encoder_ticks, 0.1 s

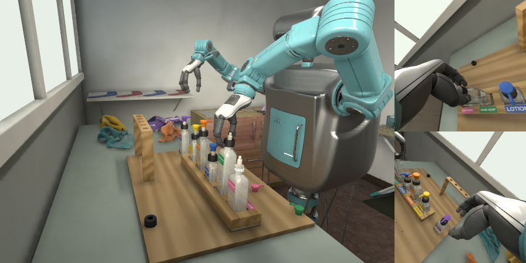R joints 127 90 -86 120 107 -79 20, 391 -342 312, -6 19 -98, 95 32 0, 44, tips 15 17 124, 24 77 125, 6 76 126. L joints 135 24 -114 124 83 -85 122, 438 114 216, 0 0 -100, -90 -44 0, 26, tips 16 -23 124, 24 -57 126, 6 -69 126. Torso joints 298. Base. Camera 749 745 447, -32 -90 -28, -94 33 2
3488,3067,1065,3410,3267,1148,2275,44,15,17,124,24,77,125,6,76,126,3586,2322,746,3464,2988,1086,3441,26,16,-23,124,24,-57,126,6,-69,126,298,0,0,2048

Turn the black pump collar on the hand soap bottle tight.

3487,3066,1065,3411,3266,1148,2276,44,15,18,124,24,77,125,6,76,126,3584,2449,737,3531,2885,1250,3146,23,15,-23,124,24,-53,126,6,-69,126,298,0,0,2048
